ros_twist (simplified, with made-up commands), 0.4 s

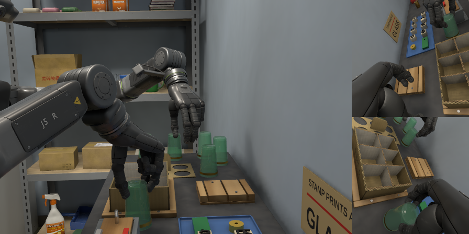R 489 -160 89, 0 0 -100, 70 71 0, 35, tips 15 21 124, 24 71 125, 6 71 125, -10 40 62, -21 40 56. L 587 99 130, -2 -5 -100, -42 91 -4, 62, tips 15 -8 124, 24 -85 125, 7 -85 125, -10 -40 65, -22 -40 59. Base. Camera 552 -802 328, 2 99 -16, 100 -3 -2

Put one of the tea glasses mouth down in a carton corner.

right_twist: {linear: {x: 0.031, y: 0.112, z: 0.155}, angular: {x: 0.00, y: 0.00, z: 0.00}}
right_gripper: {position: 0.020}
right_thumb: {thumb_x: 0.000, thumb_y: 0.000, thumb_z: 0.000}
right_index: {index_x: 0.000, index_y: 0.000, index_z: 0.000}
right_middle: {middle_x: 0.000, middle_y: 0.001, middle_z: 0.002}
right_ring: {ring_x: 0.000, ring_y: 0.001, ring_z: -0.007}
right_little: {little_x: -0.001, little_y: 0.000, little_z: -0.006}
left_twist: {linear: {x: 0.131, y: 0.112, z: -0.013}, angular: {x: 0.08, y: 0.00, z: 0.63}}
left_gripper: {position: 0.062}
left_thumb: {thumb_x: 0.000, thumb_y: 0.000, thumb_z: 0.000}
left_index: {index_x: 0.000, index_y: 0.000, index_z: 0.000}
left_middle: {middle_x: 0.000, middle_y: 0.000, middle_z: 0.000}
left_ring: {ring_x: 0.000, ring_y: 0.000, ring_z: 0.000}
left_little: {little_x: 0.002, little_y: 0.003, little_z: 0.002}
cmd_vel: {linear: {x: 0.000, y: 0.000}, angular: {z: 0.000}}
